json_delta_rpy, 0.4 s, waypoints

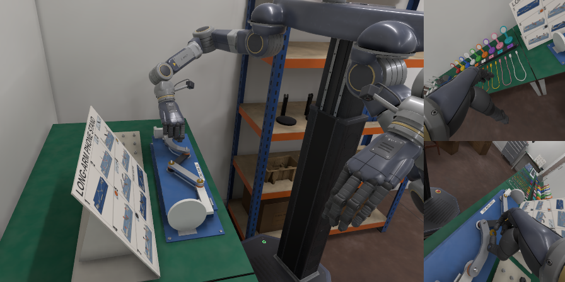R 389 -243 105, 0 0 -100, 4 100 0, 5, tips 18 32 107, 18 61 108, 7 44 66, -10 42 59, -22 41 53. L 337 397 279, 0 0 -100, -100 0 0, 96, tips 15 12 123, 21 -106 124, 4 -106 125, -13 -107 122, -28 -104 102. Base. Camera 781 628 613, -47 -75 -47, -87 50 6

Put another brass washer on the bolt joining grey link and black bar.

{"right": {"position": {"x": -24.8, "y": 31.6, "z": -6.6}, "rotation": {"roll": -0.2, "pitch": 0.1, "yaw": 7.6}, "grip": 0.00, "thumb": {"thumb_x": 0.1, "thumb_y": 2.9, "thumb_z": -1.2}, "index": {"index_x": 0.7, "index_y": -3.8, "index_z": -1.7}, "middle": {"middle_x": 0.0, "middle_y": 0.0, "middle_z": -0.1}, "ring": {"ring_x": -0.2, "ring_y": 0.2, "ring_z": -0.2}, "little": {"little_x": 0.4, "little_y": 0.0, "little_z": -0.1}}, "left": {"position": {"x": 0.2, "y": 0.4, "z": -0.2}}, "base": {"forward": 0.5, "left": -0.4, "turn_left": 0.0}}
